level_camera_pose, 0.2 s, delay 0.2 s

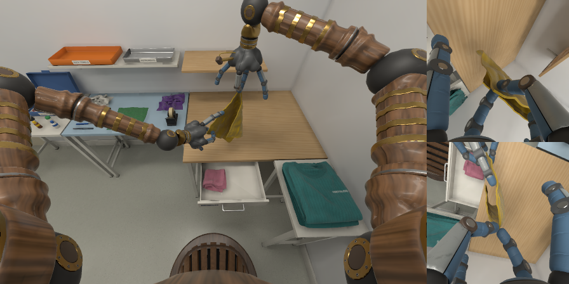R 122 415 622, -1 100 3, 44 -2 90, 0, tips 0 -10 174, 115 0 177, 2 9 173, -116 0 177. L -11 620 546, 58 53 62, -68 -11 73, 0, tips 0 10 175, 124 0 174, 0 -9 174, -116 0 177. Base. Head 0 52. Camera 1659, 0 79 61, 100 0 0
R530604406499600503544498590000t500500500i500500500m500500500r500500500 L497655387558553562432489573000t500500500i500500500m500500500r500500500 B500500500 E500500

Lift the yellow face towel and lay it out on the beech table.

R529605406498600503522497597000t500518487i501500500m498474479 L492654387559557557437488577000t500482487i505500496m500527479
